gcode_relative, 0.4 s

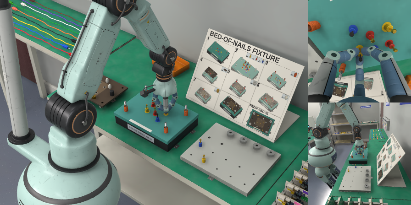R 379 -31 885, 0 0 -100, 74 67 0, 5, tips 0 -9 145, 10 6 146, -9 5 145. Base. Camera -673 -949 2081, 56 52 -64, 65 -76 -5

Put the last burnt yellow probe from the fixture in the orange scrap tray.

G91 G1 X0.2 Y0.0 Z4.1 A0.0 B0.0 C0.0 S18.3
M100 (thumb) 0.0 -9.5 9.6
M100 (index) 10.1 6.1 15.3
M100 (middle) -10.2 6.3 15.3
